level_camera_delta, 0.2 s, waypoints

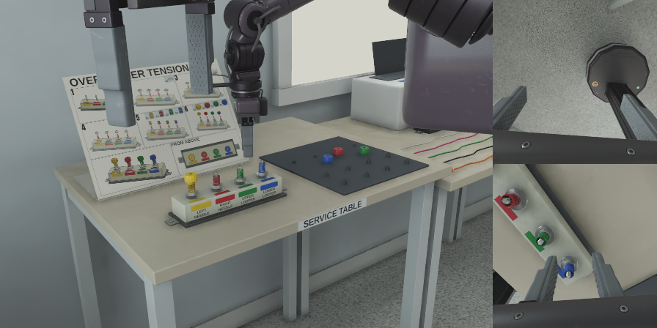R -8 346 1052, 0 100 0, -8 0 100, 39. L -72 87 421, 0 100 0, 43 0 90, 110. Base. Camera 1308, -1 34 94, 100 3 0

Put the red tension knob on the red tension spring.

R539504537500497500500 L500500500500500500500 B500500500
